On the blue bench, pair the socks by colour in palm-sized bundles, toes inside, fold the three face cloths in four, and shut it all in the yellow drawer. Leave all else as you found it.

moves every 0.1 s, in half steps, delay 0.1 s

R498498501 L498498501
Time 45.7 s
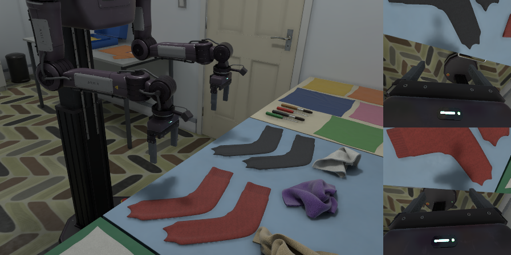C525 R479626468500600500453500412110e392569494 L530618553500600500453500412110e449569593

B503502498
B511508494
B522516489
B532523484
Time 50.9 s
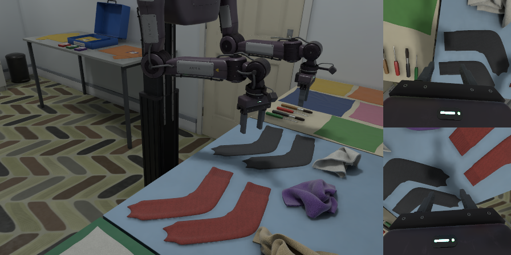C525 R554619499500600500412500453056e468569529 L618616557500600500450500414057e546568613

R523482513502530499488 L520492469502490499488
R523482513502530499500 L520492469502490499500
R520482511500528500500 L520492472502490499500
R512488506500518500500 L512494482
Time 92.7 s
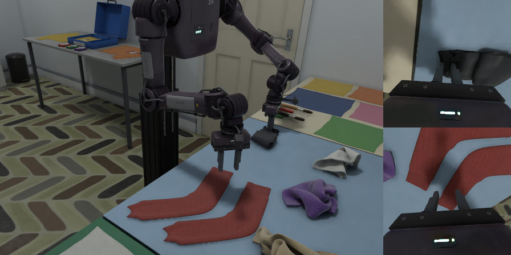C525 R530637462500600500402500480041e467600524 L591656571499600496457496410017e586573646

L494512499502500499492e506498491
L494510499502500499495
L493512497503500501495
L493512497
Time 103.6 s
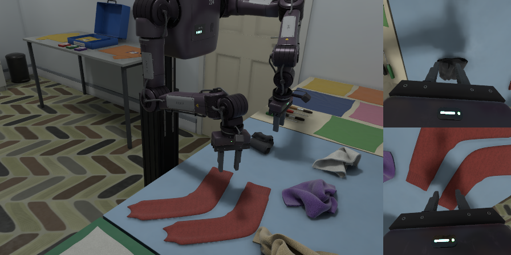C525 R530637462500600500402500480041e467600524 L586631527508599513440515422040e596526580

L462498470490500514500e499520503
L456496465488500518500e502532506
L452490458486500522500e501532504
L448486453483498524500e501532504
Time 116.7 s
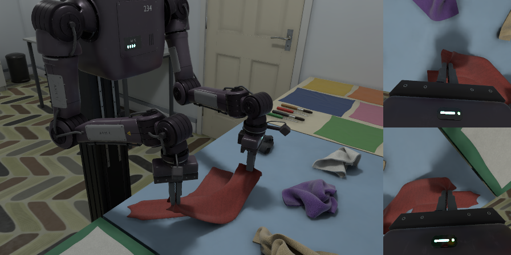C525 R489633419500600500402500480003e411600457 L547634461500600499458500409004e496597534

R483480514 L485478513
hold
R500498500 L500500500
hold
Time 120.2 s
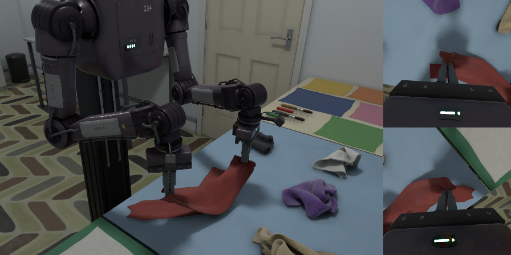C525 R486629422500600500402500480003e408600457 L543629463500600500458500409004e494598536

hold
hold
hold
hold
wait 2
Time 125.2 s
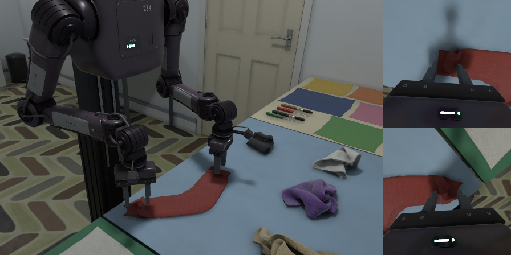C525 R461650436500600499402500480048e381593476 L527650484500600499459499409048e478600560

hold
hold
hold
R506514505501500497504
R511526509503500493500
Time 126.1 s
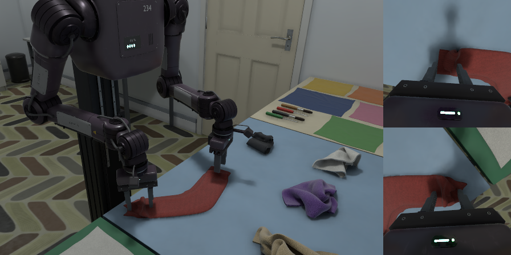C525 R463656437503600501402503480052e383593481 L526649484500600500459500409048e478600560

R498506501
hold
R498504501
hold
R498504501500500500490
R501504502500500500490
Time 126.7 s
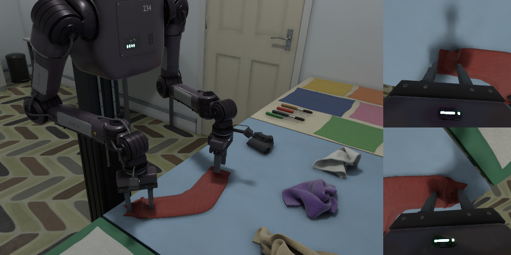C525 R463656437503600500402503480052e384593481 L526649484500600500459500409048e478600560

R504504502501500502490
R505504504
R505504504500500500490
R504504502500500500490
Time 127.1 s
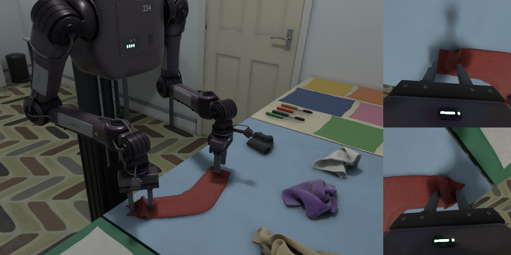C525 R464656437503600500402503480042e384593479 L526649484500600500459500409048e478600560

R504504502500500500490
R505504504500500500490
R504504502501500502490
R505504504501500502490
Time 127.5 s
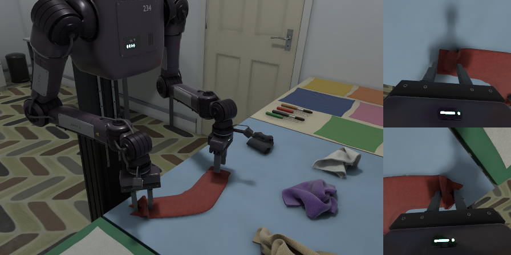C525 R465656437503600500402503480032e384594478 L526649484500600500459500409048e478600560

R505504504500500500490
R504504502498500501490
R504504502499500503493
R504504502501500502494
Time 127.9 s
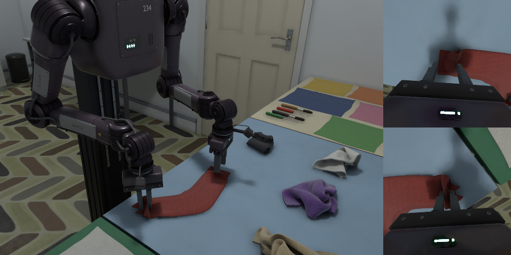C525 R467656438503600500402503480012e385594477 L526649484500600500459500409048e478600560

R504504502
hold
hold
hold
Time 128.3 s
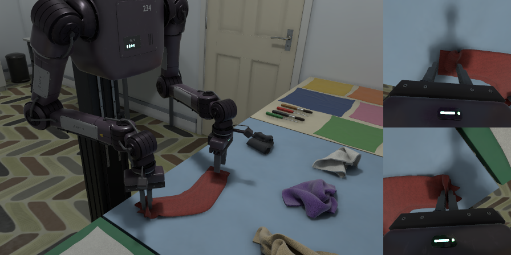C525 R468656438502600500402502480006e386595476 L526649484500600500459500409048e478600560

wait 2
R505484504
R511466505499500503500
R514462503
R515464504499500503500
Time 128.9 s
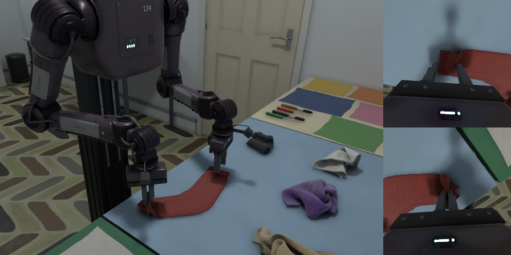C525 R470651438501600500402501480006e386595472 L527649484500600500459500409048e478600560

R519468506
R523474506
R529478507
R532480507
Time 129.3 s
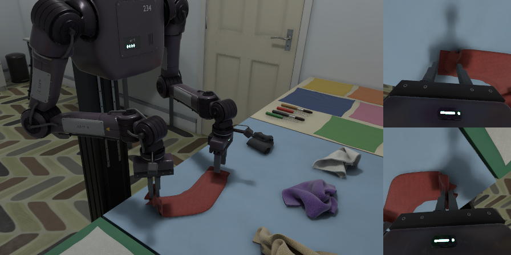C525 R474645439500600500402500481006e388597466 L526649484500600500459500409048e478600560

R534484508
R534490508
R532496507499500506500
R532502507498500511500
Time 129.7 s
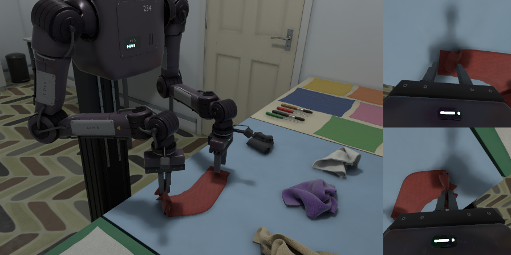C525 R482642441499600500402499481006e395599461 L526649484500600500459500409048e478600560

R532506507497500514500
R532508507497500514500
R529512507497500514500
R526514506497500514500
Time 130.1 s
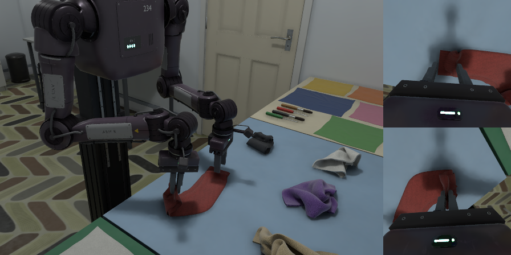C525 R489644442488599497403488481006e406600454 L527649484500600500459500409048e478600560

R524518508499500513500
R522522507500500510500
R518526505498498508500
R515528504497498507500
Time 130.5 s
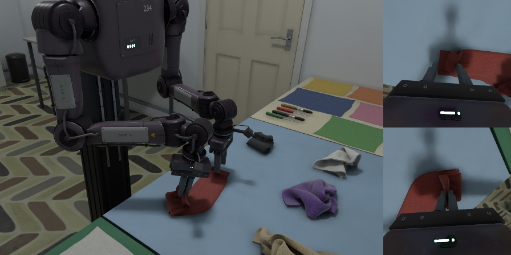C525 R495649443479598496404478481006e416600452 L527649484500600500459500409048e478600560

R509518503
hold
hold
hold
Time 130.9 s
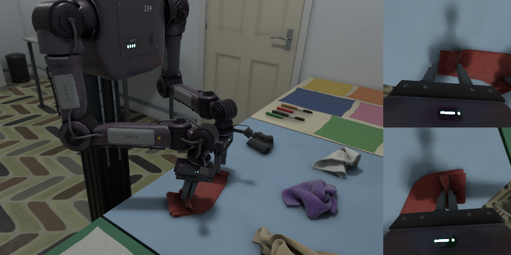C525 R497652444477597495405476480006e420600452 L527649484500600500459500409048e478600560

hold
hold
R498498501500500500506 L499492503
R498498501500500500518 L501484504
L503482505
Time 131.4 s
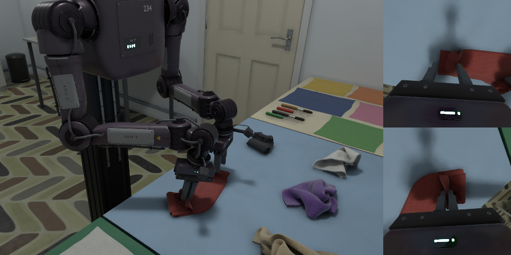C525 R497652444477597495405476480006e420600453 L527649484500600500459500409048e478600560

R498498501500500500530 L505484507
L506486508
R500496500500500500512 L506486513500500500497
R497488499502500492500 L512486521500502500500
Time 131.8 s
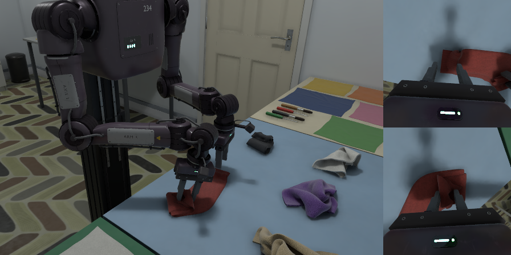C525 R497652444476597495405476480036e420600453 L528645485500600500458500409048e478600560

R496480501503500483500 L520484530500504500500
R493472500503500479500 L530484540500504500497
R493466500504500481500 L532486543502504499500
R494478499502500489500 L519492528e489500495
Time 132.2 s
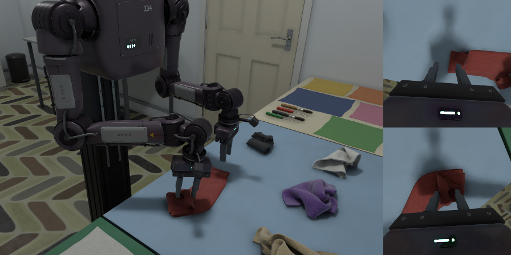C525 R496648444487599497403487480038e414600454 L533642492500600499456499410043e476600561

Le489500488
R500498500500500500504 L500500500500500500497
R496492501503500493500 L505496507500502500500
R491484501503500483500 L512494518500504500500
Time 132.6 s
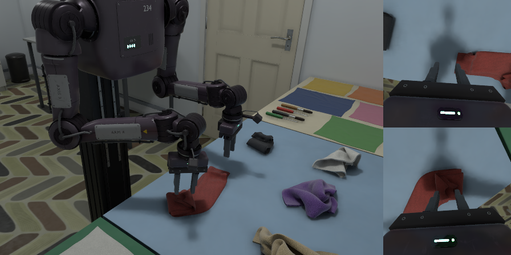C525 R496645443492600498402492480038e412600456 L535641495500600500455500411040e473600560

R483486500503500483500 L511494519
R476494497501500487500
R467504494502502489500
R458508492502500489500
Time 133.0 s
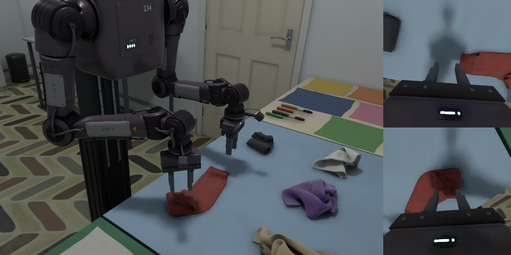C525 R493643443503600501402503480042e404600461 L537641498500600501454500411040e473600560

R466506496502500492500
hold
R497500499
hold
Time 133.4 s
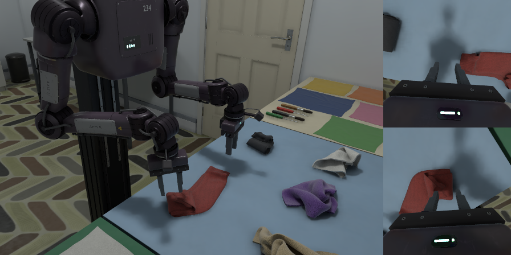C525 R486644442509600502402509481042e397599468 L537641498501600500454501411040e473600560

hold
hold
R498530501
R499558503
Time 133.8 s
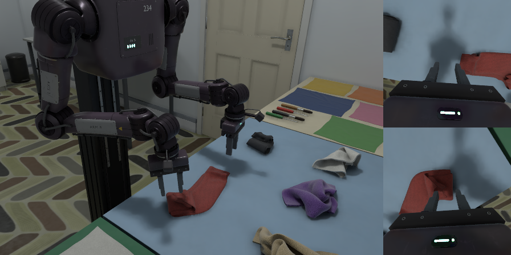C525 R487644442509600502402509481042e397599468 L538641498500600501454501411040e473600560

R499552503
R498532501
R498518501
R498512501
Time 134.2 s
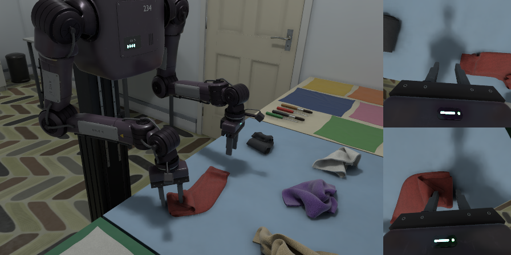C525 R487655442509600502402509481042e398599472 L538641498500600501454501411040e473600560

hold
hold
hold
R498508501499500503493
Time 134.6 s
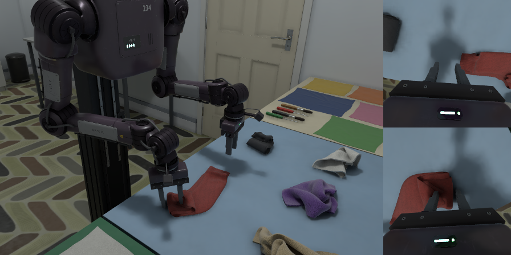C525 R487655442510600502402510481042e398599473 L537641498500600500454501411040e473600560

R500508500
R501508502500500500486
R502508503
R499508503501500502490
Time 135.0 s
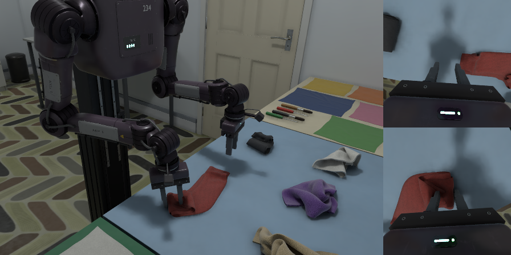C525 R488655442511599502402511481029e398599473 L537641498500600501454501411040e473600560

R498508501501498502490
R498510501501500502490
R499508503
R498510501499500503496
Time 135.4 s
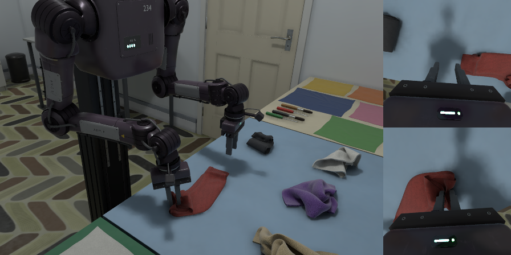C525 R489655442512599502403512480011e399599474 L537641498501600500454500411040e473600560

R498510501
R499508503500500500500
R501510502
R501510502
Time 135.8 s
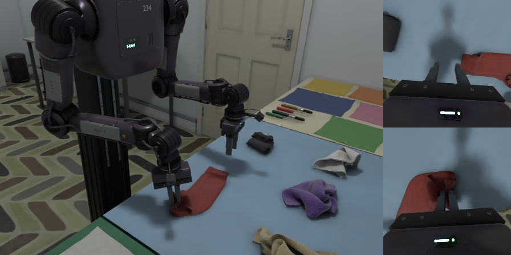C525 R489655442512599502403512481007e399599474 L537641498500600501454501411040e473600560

hold
hold
hold
R503490505498496508500
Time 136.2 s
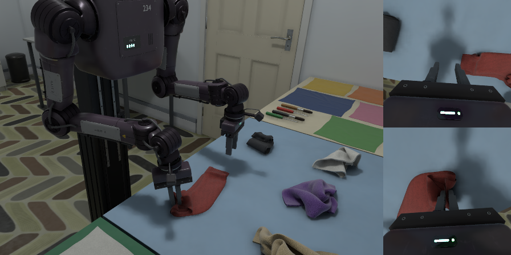C525 R490655442512599502403512481007e400599474 L537641498501600500454501411040e473600560

R507472507494494516500
R509466506494494519500
R509466506494492519500
R510470508495486513500
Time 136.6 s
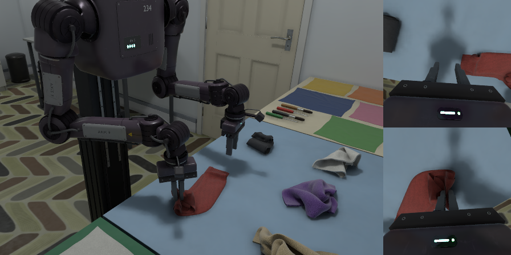C525 R492651443503600499403502477007e402600462 L538641498500600501454501411040e473600560

R513474508496478508500
R517476510495474506500
R521478510495474506500
R523482509496474505500
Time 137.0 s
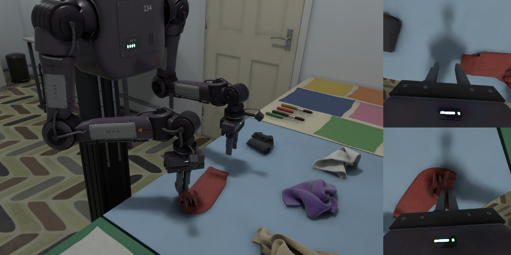C525 R495645445495600493407493463007e408600454 L537641498501600500454500411040e473600560

R522484511496474505500
R519488514495474506500
R517492515495474506500
R517498518496474508500
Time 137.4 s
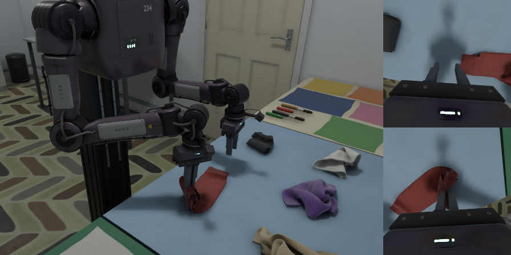C525 R500641447493599488417487445007e415599450 L538641498500600501454501411040e473600560

R519502521494476509500
R520504523494476509500
R520506523493476512500
R519510524493476512500
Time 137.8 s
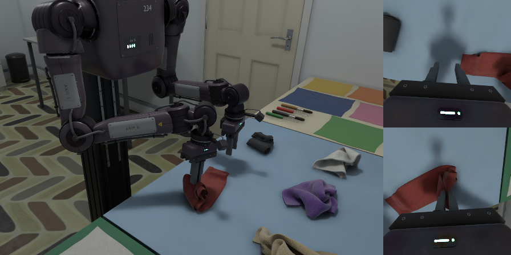C525 R504642451489598482430479431007e422599449 L538641498500600500454501411040e473600560

R517512525494476509500
R516516523494482509500
R515522526491488508500
R514528527491492508500
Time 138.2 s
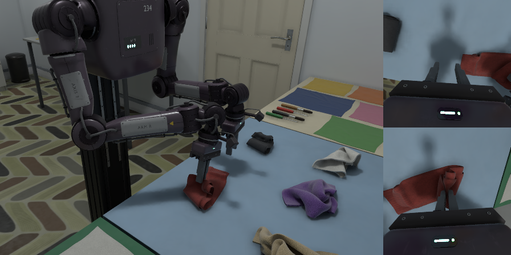C525 R509645457484595475445470422006e430597449 L538641498500600500454500411040e473600560

R512530525493492507500
R507520514495494503500
R501506504498498501500
hold
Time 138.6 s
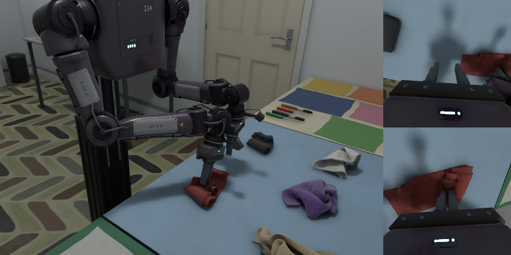C525 R512651461481593468451462421007e436596451 L538641498500600501454500411040e473600560

hold
hold
hold
R498500501500500500503
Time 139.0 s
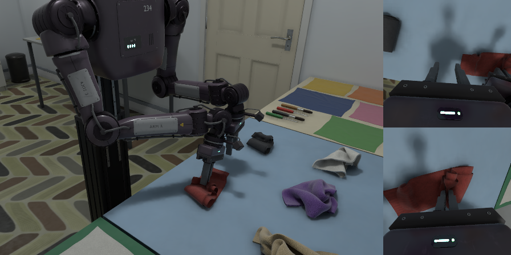C525 R512651461480593468452462421007e436596451 L538641498501600500454500411040e473600560

R499500503500500500512
R501498504
R501498504500500500521
hold
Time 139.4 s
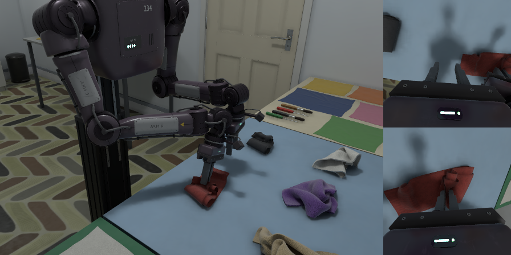C525 R512651462480593468452462421015e437596451 L538641498500600501454501411040e473600560

R499496503501500497509
R499480503504502492500
R501466502508502487504
R503458501510502483500
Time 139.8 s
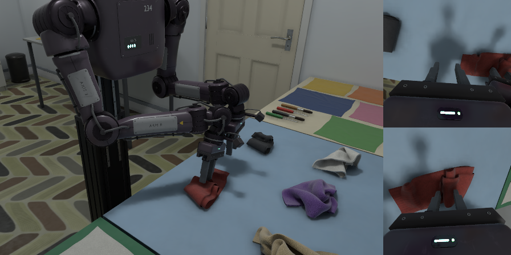C525 R513648463484594470449466421035e436596451 L538641498500600500454500411040e473600560

R502458499508502483500
R499472496505502487500 L496498498
R496488491503502491504 L495500496498502501500
R493494483504502492500 L491500494
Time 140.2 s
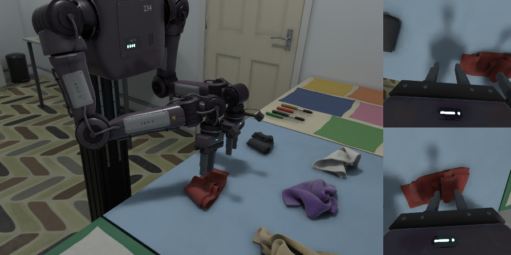C525 R513641462494597476445477420039e431597450 L537641498500600500454500411040e473600560

R487494477504502492500 L490498492498502501503
R479496469502502492500 L488500489
R477496463502502492504 L483502485498500501500
R472496456504502492500 L480502482498500501500
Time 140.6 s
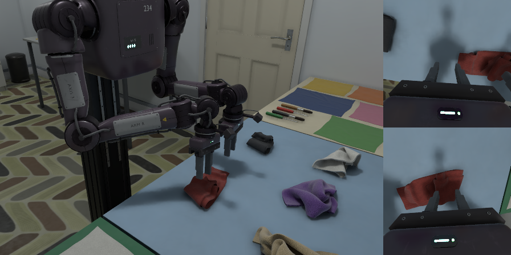C525 R510640456500598478443482420043e424598448 L535641496500600499453499412040e473600560

R466498450504502492500 L479502480
R463498443502502492500 L478502479498502501500
R461498439502502492504 L477502477
R458498434502502492500 L475502474497500499500
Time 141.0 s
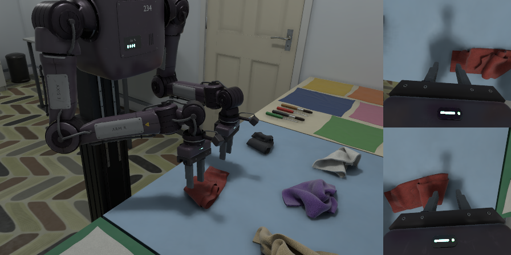C525 R503639444506598481441488421047e412599447 L531642491499600498452498412043e473600560

R453498428502502492500 L472504473
R450498423502502492500 L471504471498500501500
R452498426503502493500 L471504471
R468498454 L480502482
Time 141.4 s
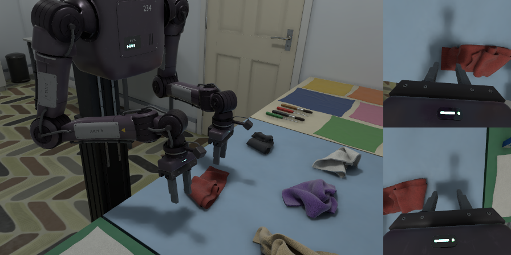C525 R493639427512598483439494421047e400599454 L525643484499600497453497412043e474600559

R488500486499500498503
hold
hold
hold
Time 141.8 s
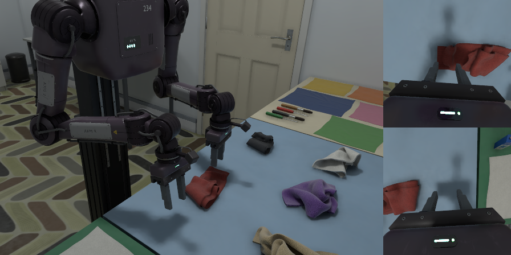C525 R490639423513598483439495421050e397599459 L524643483499600497453497412043e474600559

hold
hold
L500520500
L499540498
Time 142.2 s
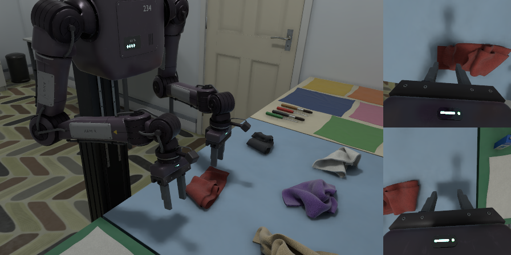C525 R490639423513598483439495421050e397599458 L524644483499600497452497412043e474600559

L497542499
L497536499
L498530501
L499524503
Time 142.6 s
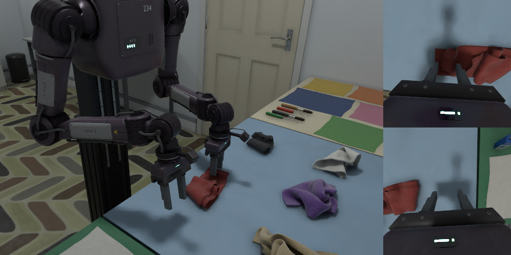C525 R490639423513598483439495421050e397599458 L523653482498600497453497412043e474600559

L499518503
L498512501
L498508501
hold
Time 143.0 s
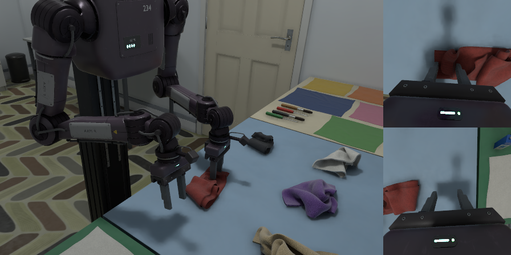C525 R490639424513598483439495421050e397599458 L523656482499600497452497412043e474600560

hold
L497506499500500500492
L495506496500500500486
L494506495
L495506496502500499482
